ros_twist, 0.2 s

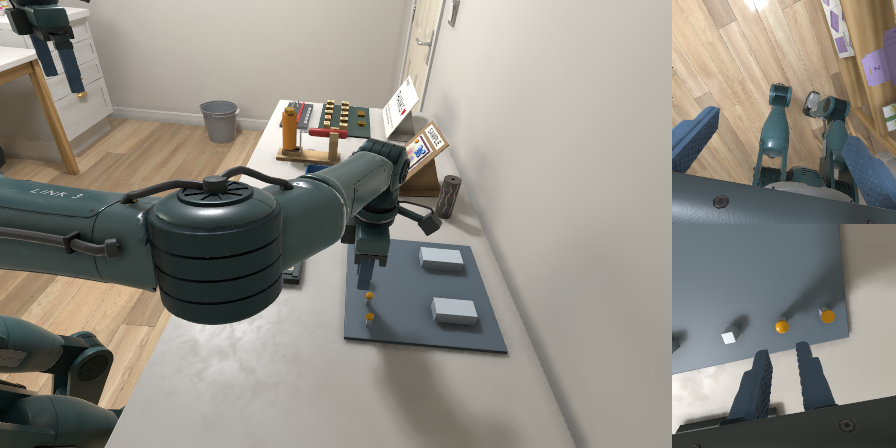R 485 -450 76, -1 -1 -100, -79 -61 1, 23. L 319 162 282, 0 0 -100, 0 -100 0, 110. Base. Camera 85 -688 524, 64 49 -60, 65 -76 7

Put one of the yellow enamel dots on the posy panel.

right_twist: {linear: {x: 0.016, y: -0.027, z: -0.045}, angular: {x: 0.00, y: 0.00, z: 0.00}}
right_gripper: {position: 0.023}
left_twist: {linear: {x: 0.000, y: 0.000, z: 0.000}, angular: {x: 0.00, y: 0.00, z: 0.00}}
left_gripper: {position: 0.110}
cmd_vel: {linear: {x: 0.000, y: 0.000}, angular: {z: 0.00}}
